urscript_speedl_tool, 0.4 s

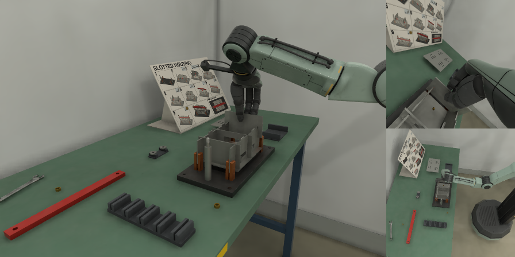R 148 252 835, 2 100 7, 39 -7 92, 0, tips 20 48 148, 26 66 150, 5 63 149, -16 59 145. Base. Camera 390, -1 33 94, 100 2 0

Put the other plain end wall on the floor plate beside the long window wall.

speedl(in_tool([-0.001, -0.005, 0.076, 0.00, 0.00, 0.00]), a=5)
rq_move(255)
set_thumb([0.000, 0.000, 0.000])
set_index([0.001, -0.003, -0.002])
set_middle([-0.001, 0.003, 0.002])
set_ring([0.000, 0.002, 0.003])
set_base([0.000, 0.000, 0.000])
